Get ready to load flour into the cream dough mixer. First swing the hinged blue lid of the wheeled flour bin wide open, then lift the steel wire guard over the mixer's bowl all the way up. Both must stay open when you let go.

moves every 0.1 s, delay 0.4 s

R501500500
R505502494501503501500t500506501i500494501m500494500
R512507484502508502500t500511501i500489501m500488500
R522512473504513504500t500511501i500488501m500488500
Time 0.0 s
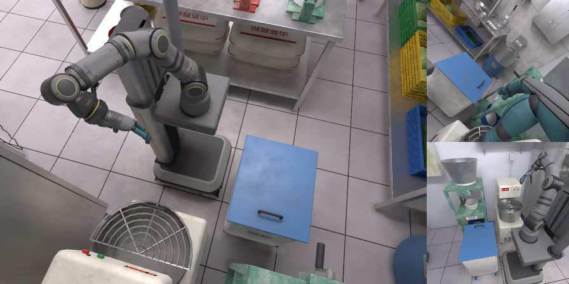C565 R443668330500600500597500474081t513490603i518589604m503590605e455648396

R529517464505518504500t500512500i500489500m500488500
R535521460506521504500t500505500i500498500m500499500
R538524458506523504500t501519500i500489500m500494500
R541528458506523503500t500503500i500497500
R544530459506524503500t500509500i500495500
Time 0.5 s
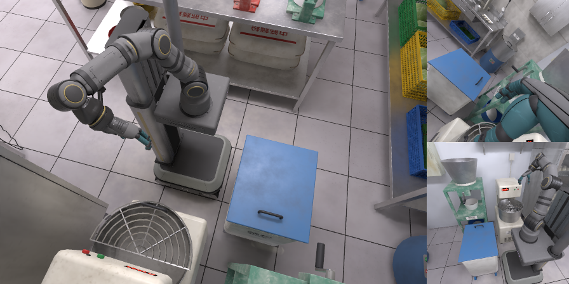C565 R448671323497600504593504463062t513502605i518576606m503576605e458647394

R547532460505524501500t500496500i500501500
R549534462505524500500
R551536465504524499500
R552538469504523498500
R553539472504523497500e507503486
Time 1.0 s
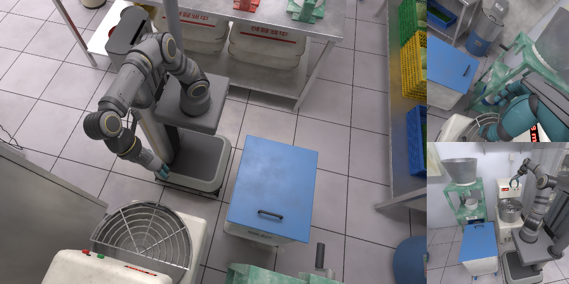C565 R464683307496599515576513436045t513513605i518569606m503571605e462647389

R554541475504522496500
R554542478503521495500
R555543481502520494500
R555543484501519493500
R555544487501519493500
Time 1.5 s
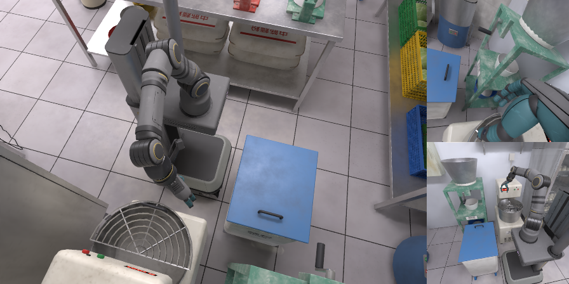C565 R483696295504598522554516418049t513509605i518570606m503571605e465648384

R555545490501518492500
R555546493500518492500
R554546495500517491500
R554547497499516491500
R553548499499516490500
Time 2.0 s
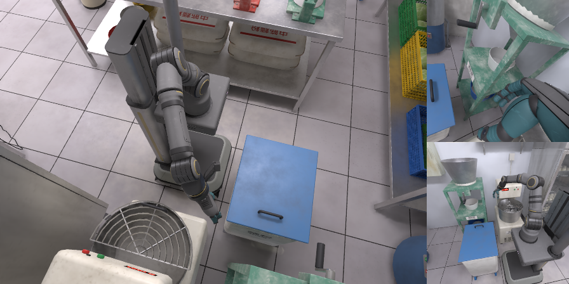C565 R505714288518596522531516406049t513509605i518570606m503571605e469650377

R553549500499515490500
R553549502498515490500
R553549504498515490500
R552550505498514490500
R551550506498514490500
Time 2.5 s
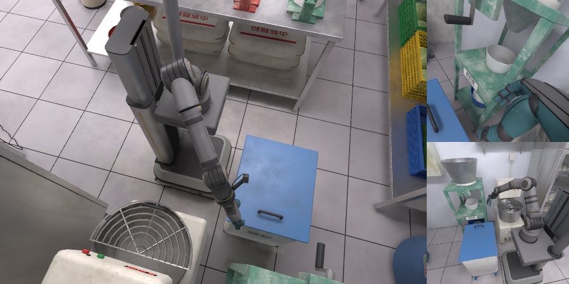C565 R529735286536592516509514401049t513509605i518570606m503571605e479654368

R549551507498513490500
R549552507497513491500
R546552507498513491500
R544551505498512492500
R537547504499511494500
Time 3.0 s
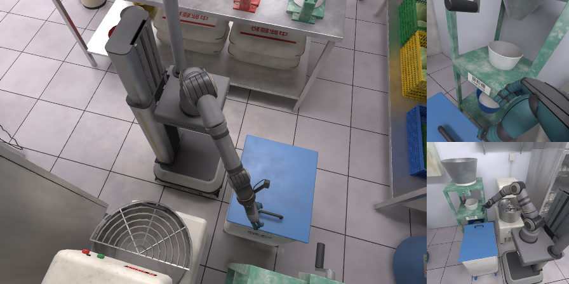C565 R549752287549587507493512401049t513509605i518570606m503571605e492659363

R529541502499509495500
R519529501499507497500
R510516500
R504506500
hold
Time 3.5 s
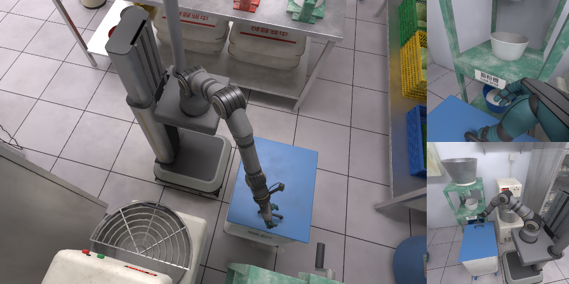C565 R568774289560580496477512403049t513509605i518570606m503571605e517676360

hold
R500501501
R499507503t500504500i500496500m500495500
R499514507
R498521509i500496500m500495500
R499525511501500500500t500504500i500494500m500495500e506514498
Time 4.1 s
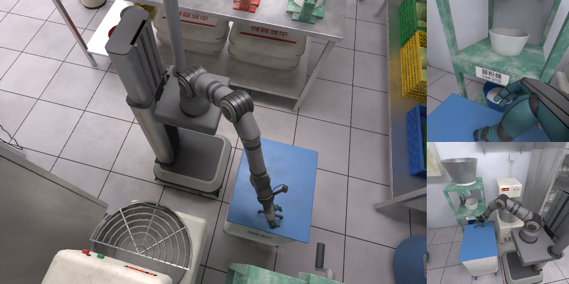C565 R570778289561579493474512404049t513509605i518570606m503571605e521680361

R499526509t500504500i500494500m500495500e507517498
R500526507t500504500i500493500m500495500
R500523505t499505500i500493500m500495500
R500518503t499505500i500493500m500495500
R500511502t500506500i500493500m500495500
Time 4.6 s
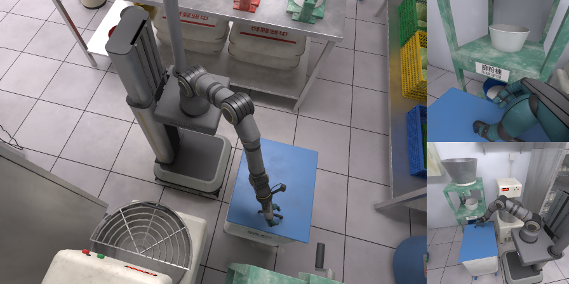C565 R570784291561579493474512404039t513513605i518565606m503565605e522683360

Rt500506500i500493500m500495500
Rt500506500i500493500m500495500
Rt500506500i500492500m500495500
R500500500t500507499i500492499m500495499
Rt500507500i500498499m500494500
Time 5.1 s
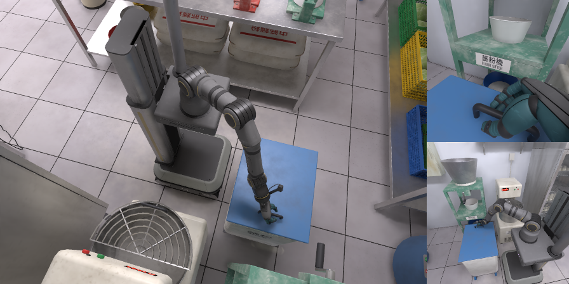C565 R570793293561579494474512404021t513521605i518553606m504556605e524689359

Rt500506500m500495500
R501499501499500500500t500501500m500495500
R501493501497500501500t500499499m500495500
R502485501495500501500t501510497i499491497m500498499
R503474503492500502500t503525489i498482492m500495496
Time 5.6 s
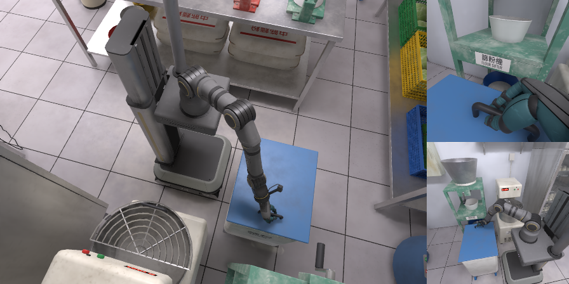C565 R570793293561579494474512404006t513529605i518548606m504548605e524689359

R504464506489500503500t505536480i498473486m501491494
R504455509485500504500t507537477i499471484m501490494
R504446511483500505500t507534479m500492495
R505439515481500505500t505530481
R507435519479500505500i498477486m500495497
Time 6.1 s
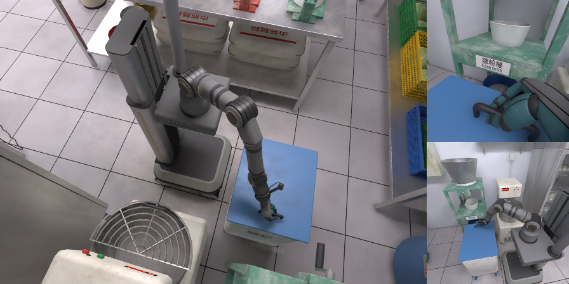C565 R570790294560580490474508404002t512532604i516549606m503543604e525687362

R508434524478500505500
R509435528478500506500
R510437532478500506500
R511439535478500506500
R512442538478500506500
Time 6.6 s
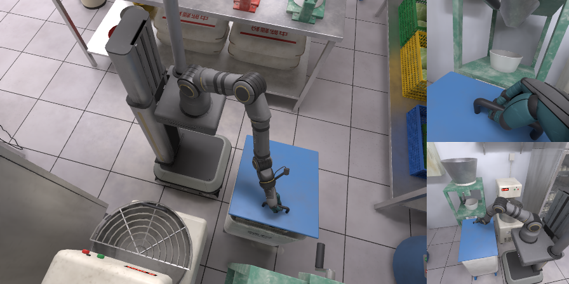C565 R572769299555579472474484405000t513538602i518543604m505539601e532674378

R513444541478500506500
R514447545478500506500
R514450547478500506500
R515454550478500506500
R516457553478500506500
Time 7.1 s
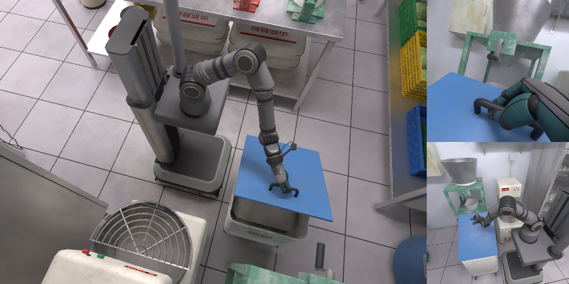C565 R575742313548570447477451416000t513538602i518543604m504539602e530661402

R517460555478500506500
R517463558478500506500
R518467560478500506500
R518471561478500506500
R519475563478500506500
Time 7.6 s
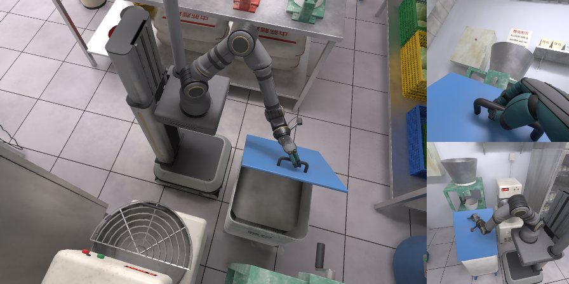C565 R581723332543554428482427434000t513538602i518543604m504539602e524657414

R519479564478500506500
R519483565478500506500
R519487566478500506500
R520491567478500505500
R520495567478500505500
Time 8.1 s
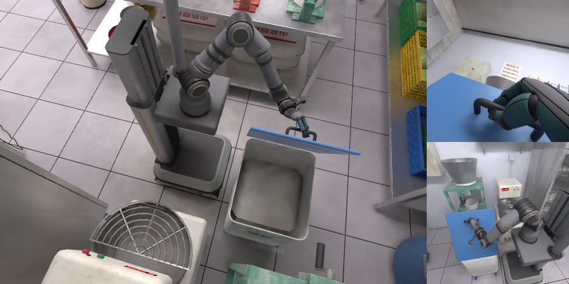C565 R587710357539534414489409460000t513538602i518543604m504539602e524659424

R519499564479499505500e507531534
R518503559481499505500e502536540
R515505552483499505500e496537542
R514505544486500504500e494537538
R511505535489500503500t505529482e494530528
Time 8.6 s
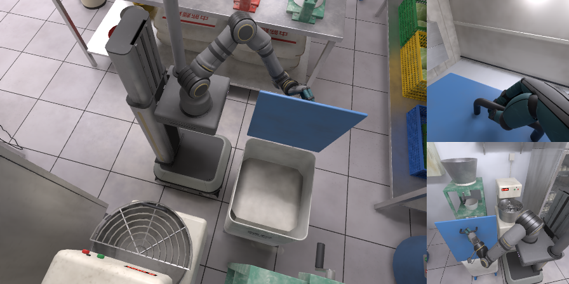C565 R594706381537512408496401486000t512538602i518542604m504539602e527666434

R509504526491500503500
R506502516
hold
hold
R502499503500499500500
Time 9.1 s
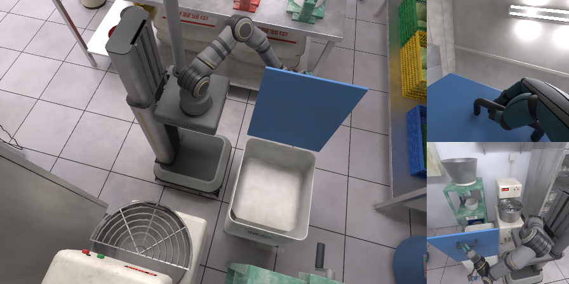C565 R600707402536492407502400509000t512538602i518542604m504539602e526680449

hold
hold
hold
R502498501t504527484i498480488
R502498500t502513495i499490496m500498499
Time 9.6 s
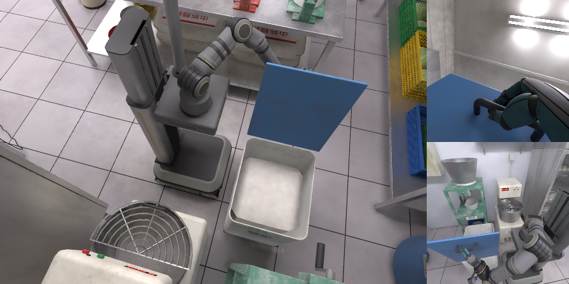C565 R601708405537488408504401514000t512538602i518542604m504539602e526683451

Rt500499500i500501500m500501500
R501498499
R502499499t500499499i500501499m500502500
Rt500499499i500502499m500503500
R501500501t500498499i500504500m500504500
R501500502t500489501i500510501m500511502
R502501508t500480502i500516502m500516503e497505506
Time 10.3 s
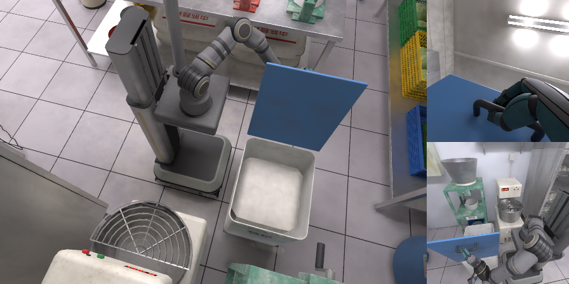C565 R601708405537488408504401514000t512535603i518544604m504540602e526683451

R502501516501500500500t500476501i500519501m500520503e493508511
R500499527503501501500t500479501i500520500m499521502e489505513
R497492535506502502500t500482500i500519500m499520501
R496476531512501504500t500483500i500519500m499521500
R496458522518500505500t500484499i500516499m500520500
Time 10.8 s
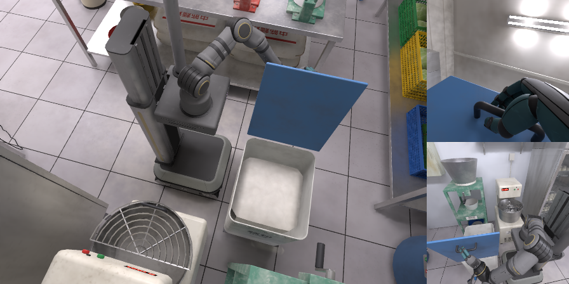C565 R601708407537488408504401514022t512521604i518557605m504554604e526683451

R499442507522498506500
R502435495523497507500i500504499
R504431483523496507500
R504432474523496507500
R501435464523499506500
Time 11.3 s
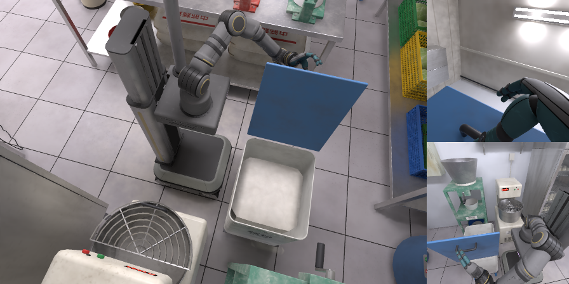C565 R601698419537507407509400496081t512491604i518588605m504588606e517673452

R497442455521501505500
R490452446518505504500
R484464439515508503500
R478477435512511503500
R474488434509513503500
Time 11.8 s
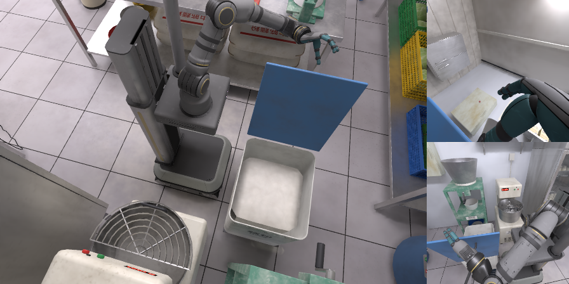C565 R601672409537539416519408465081t512490603i518589604m504590605e506651435

R470497434506515502500
R468503435504516502500
R467508437502516502500
R466511437500515502500
R465515439499515503500
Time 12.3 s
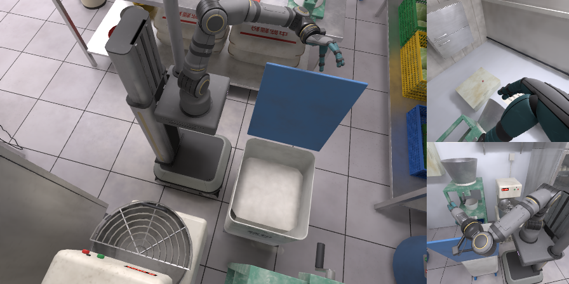C565 R594663386525554420517416449081t512490603i518589604m504590605e500645422

R463517440498514503500
R463519441497514503500
R462520442496513504500
R461522443495513504500
R460523445494512505500
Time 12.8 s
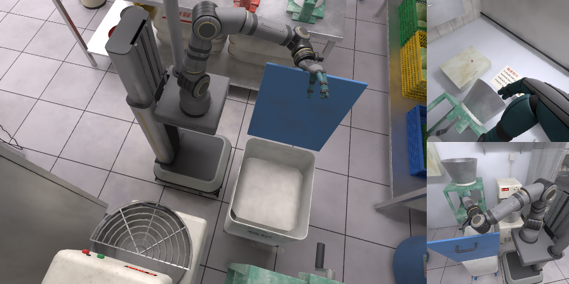C565 R579667361506556417507417445081t512490603i518589604m504590605e496642413

R458525446493511506500
R458526448492509507500e514504504
R456527449491508508500e521506507
R455527451490507508500e529510509
R454529453490506509500
